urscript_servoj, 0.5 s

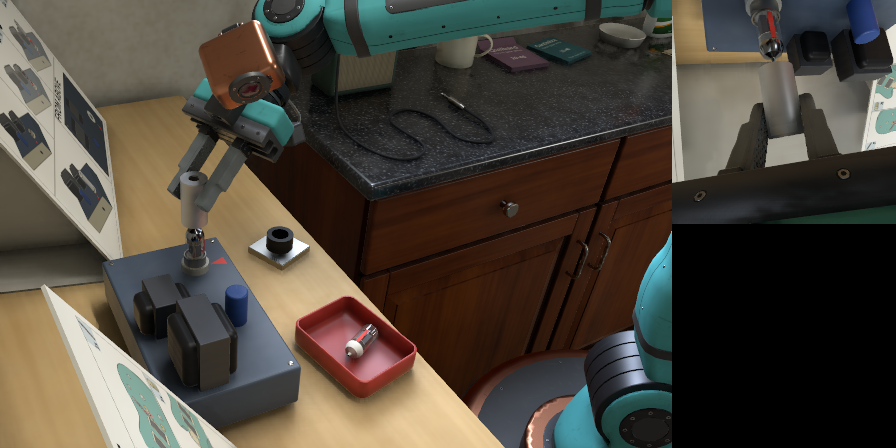R joints 22 -4 112 56 59 -91, 693 -84 965, 57 54 -62, -69 73 0, 28. Camera 743 586 1396, -25 -78 -57, -97 24 10
servoj([0.3847, -0.0647, 1.9582, 0.9799, 1.0348, -1.5819])
rq_move(190)

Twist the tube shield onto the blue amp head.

servoj([0.3865, -0.0415, 2.0150, 1.0217, 1.0011, -1.6661])
rq_move(204)
